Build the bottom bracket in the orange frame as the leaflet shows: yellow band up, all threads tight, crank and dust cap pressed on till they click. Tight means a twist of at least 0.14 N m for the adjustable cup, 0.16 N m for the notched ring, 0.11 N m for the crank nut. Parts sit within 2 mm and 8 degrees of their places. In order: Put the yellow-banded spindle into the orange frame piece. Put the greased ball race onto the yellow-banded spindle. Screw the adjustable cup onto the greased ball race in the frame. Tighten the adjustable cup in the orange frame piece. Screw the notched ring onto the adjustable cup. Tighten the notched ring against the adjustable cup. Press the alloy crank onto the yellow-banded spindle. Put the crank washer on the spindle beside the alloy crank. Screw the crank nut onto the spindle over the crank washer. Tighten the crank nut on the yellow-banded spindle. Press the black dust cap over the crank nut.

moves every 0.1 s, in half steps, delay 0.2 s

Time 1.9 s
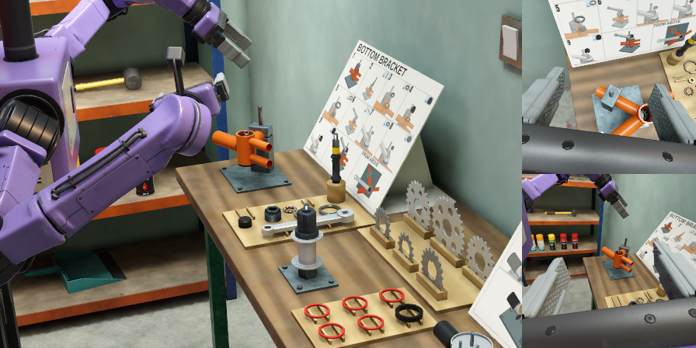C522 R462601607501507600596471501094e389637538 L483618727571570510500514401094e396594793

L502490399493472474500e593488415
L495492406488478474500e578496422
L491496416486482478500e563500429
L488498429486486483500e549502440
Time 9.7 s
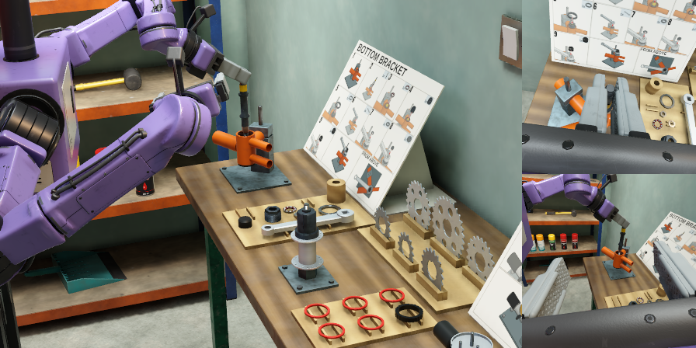C522 R462601607501507600596471501094e389637538 L482627708580555525530500405012e421597776

L499572498
L499566498
L498556501
L498546501
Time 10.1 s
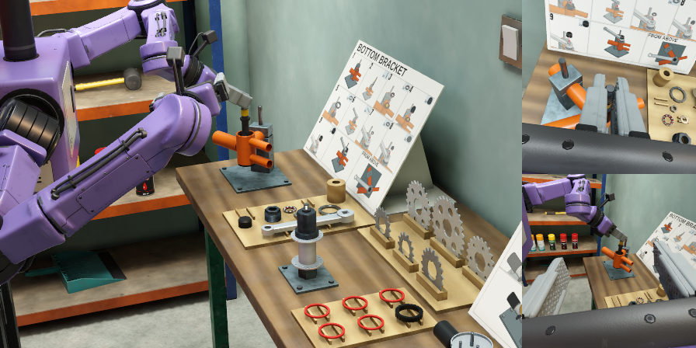C522 R462601607501507600596471501094e389637538 L482642708580555525530500405012e424605776

L498530501
L498518501
L498508501
hold
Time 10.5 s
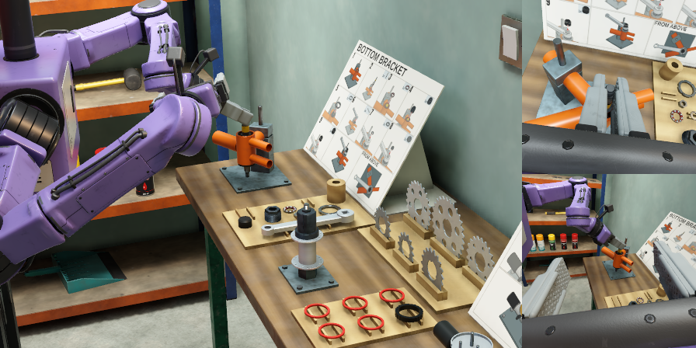C522 R462601607501507600596471501094e389637538 L482650708580555525530500405012e425608776

hold
hold
L500502500501500502520
hold
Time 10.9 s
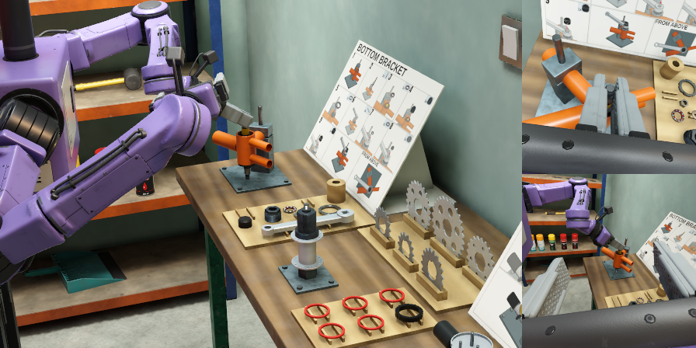C522 R462601607501507600596471501094e389637538 L482650708580554525530500405012e425608776

hold
hold
hold
hold
L500488500498502501500
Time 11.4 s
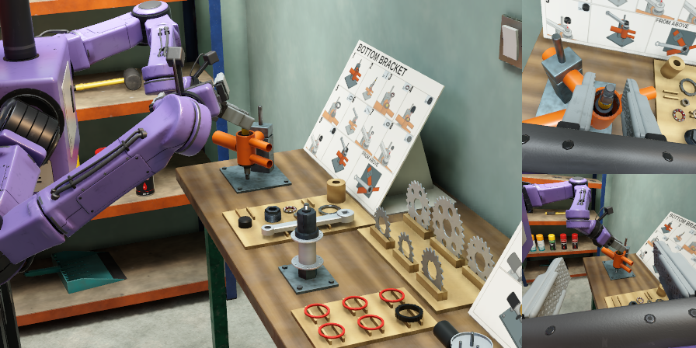C522 R462601607501507600596471501094e389637538 L482650708580555525530501405032e425608776

L502474496498506504500
L505450490497516507500
L507430481498526511500
L516412466497536514500
L526408452497544518508
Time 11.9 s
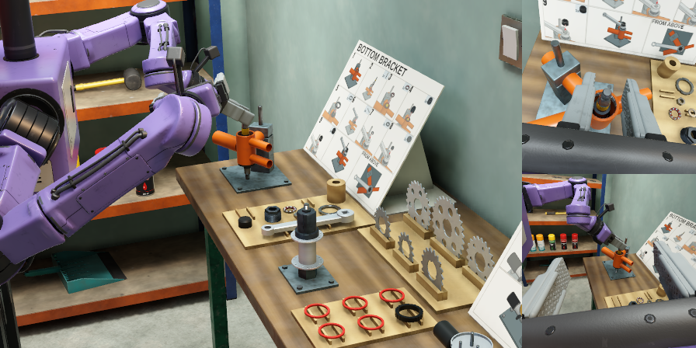C522 R462601607501507600596471501094e389637538 L482647707579557522527500404032e424608777

L540426432499548520500
L549452417500550522500
L555492403501552521500
L558526401501552521500
